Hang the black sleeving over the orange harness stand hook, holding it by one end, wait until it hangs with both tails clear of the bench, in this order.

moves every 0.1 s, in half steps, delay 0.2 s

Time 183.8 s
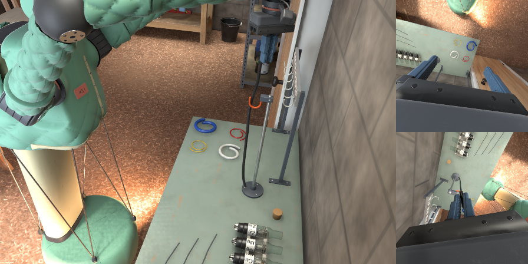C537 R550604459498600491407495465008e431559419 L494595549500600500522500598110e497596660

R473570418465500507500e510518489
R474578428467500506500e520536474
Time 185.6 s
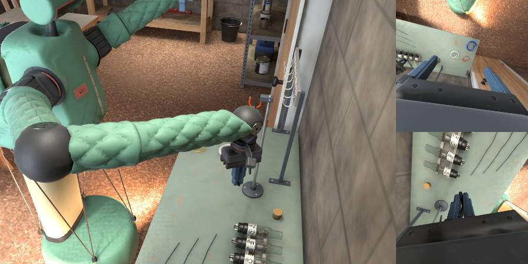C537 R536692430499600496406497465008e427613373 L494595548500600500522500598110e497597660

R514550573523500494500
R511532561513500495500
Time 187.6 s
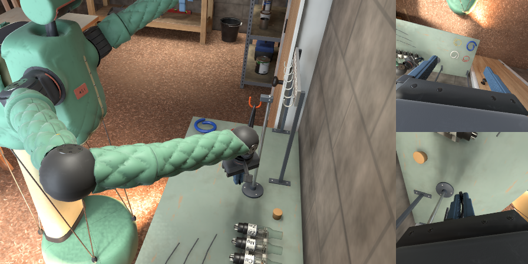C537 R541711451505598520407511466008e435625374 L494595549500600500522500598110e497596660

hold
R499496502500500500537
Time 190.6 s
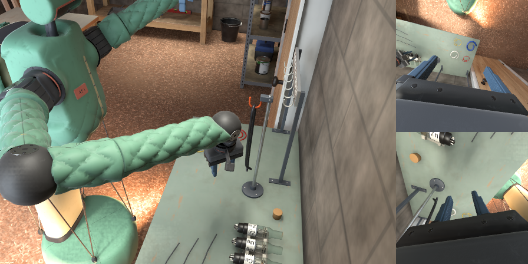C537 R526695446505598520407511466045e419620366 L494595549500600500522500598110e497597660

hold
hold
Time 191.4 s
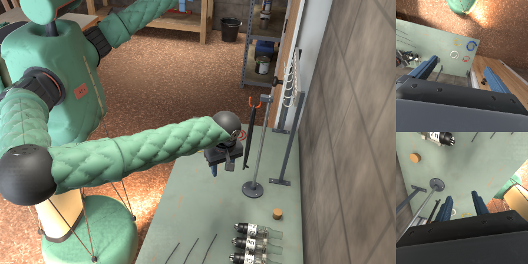C537 R526695446505598520407511466045e419620366 L494595549500600500522500598110e497597660

hold
hold
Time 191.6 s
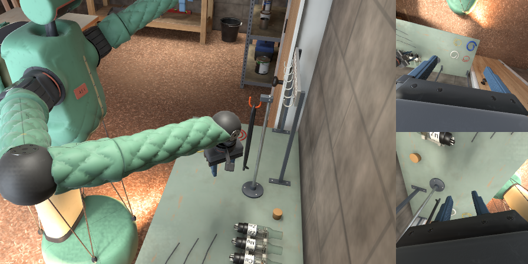C537 R526695446505598520407511466045e419620366 L494595549500600500522500598110e497597660

hold
hold
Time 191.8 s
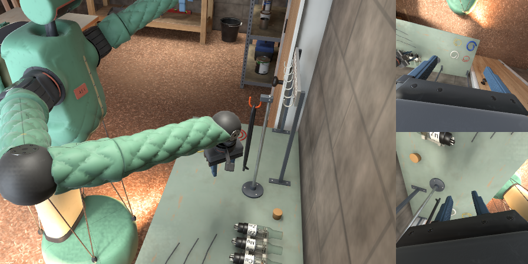C537 R526695446505598520407511466045e419620366 L494595549500600500522500598110e497597660

hold
hold
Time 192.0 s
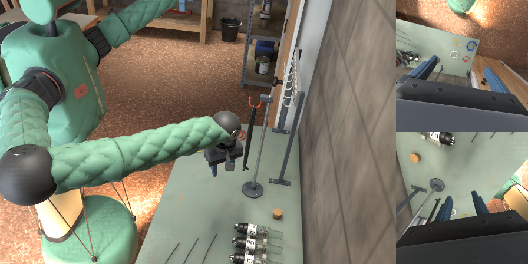C537 R526695446505598520407511466045e419620366 L494595549500600500522500598110e497597660

hold
hold
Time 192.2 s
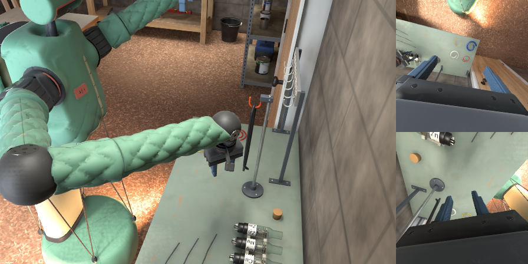C537 R526695446505598520407511466045e419620366 L494595549500600500522500598110e497597660

hold
hold
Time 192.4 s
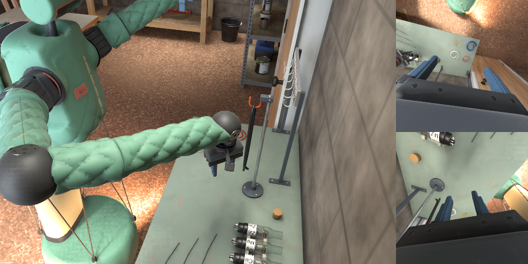C537 R526695446505598520407511466045e419620366 L494595549500600500522500598110e497597660

hold
hold
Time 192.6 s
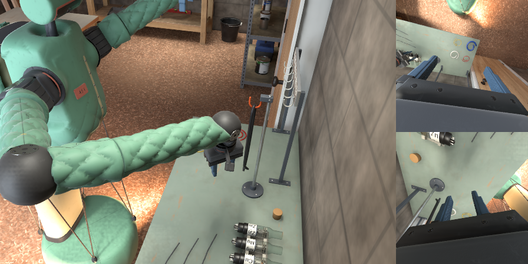C537 R526695446505598520407511466045e419620366 L494595549500600500522500598110e497597660

hold
hold
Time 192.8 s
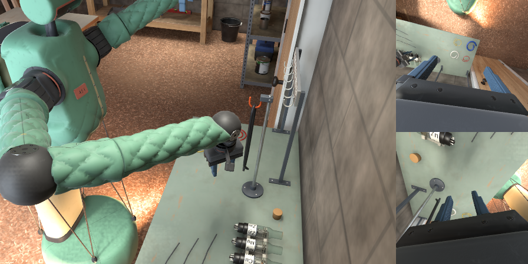C537 R526695446505598520407511466045e419620366 L494595549500600500522500598110e497597660

hold
hold
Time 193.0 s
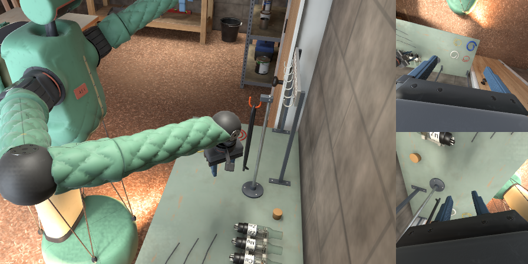C537 R526695446505598520407511466045e419620366 L494595549500600500522500598110e497597660

hold
hold
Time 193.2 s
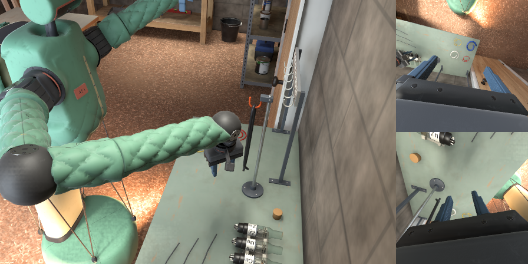C537 R526695446505598520407511466045e419620366 L494595549500600500522500598110e497597660

hold
hold
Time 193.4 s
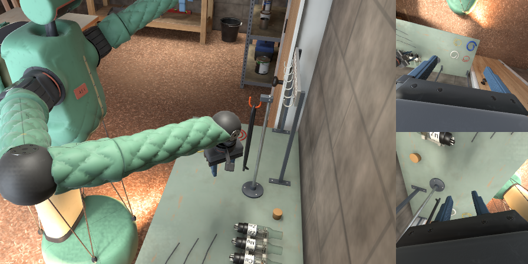C537 R526695446505598520407511466045e419620366 L494595549500600500522500598110e497597660

hold
hold
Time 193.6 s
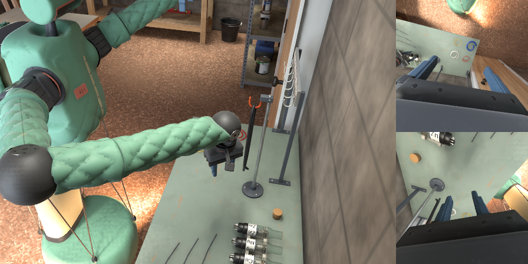C537 R526695446505598520407511466045e419620366 L494595549500600500522500598110e497597660

hold
hold
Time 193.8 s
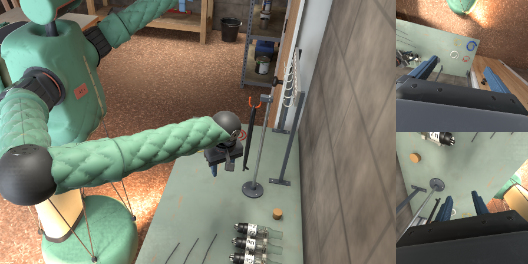C537 R526695446505598520407511466045e419620366 L494595549500600500522500598110e497597660

hold
hold
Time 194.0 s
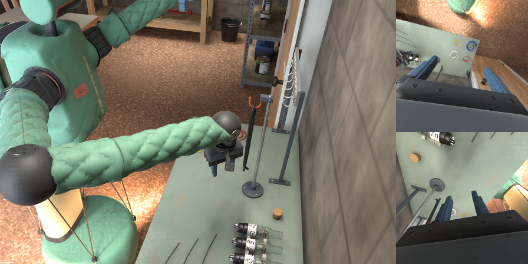C537 R526695446505598520407511466045e419620366 L494595549500600500522500598110e497597660

hold
hold
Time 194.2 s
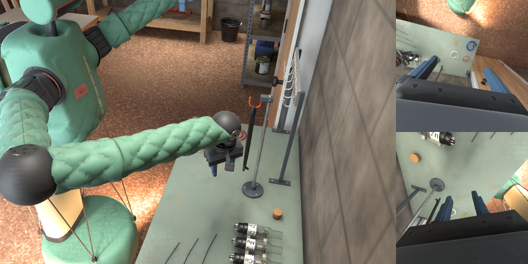C537 R526695446505598520407511466045e419620366 L494595549500600500522500598110e497597660

hold
hold
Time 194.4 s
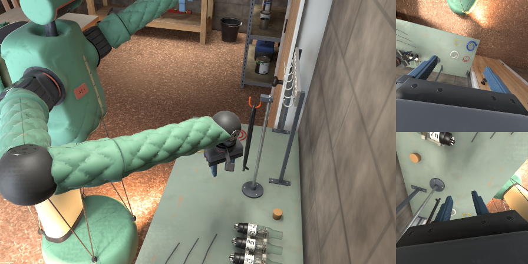C537 R526695446505598520407511466045e419620366 L494595549500600500522500598110e497597660

hold
hold
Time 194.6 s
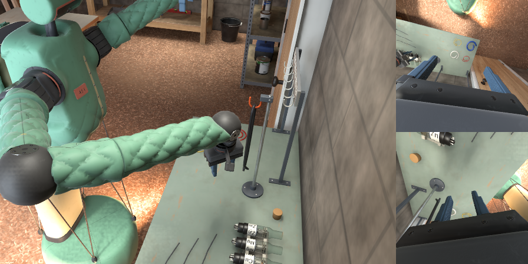C537 R526695446505598520407511466045e419620366 L494595549500600500522500598110e497597660

done
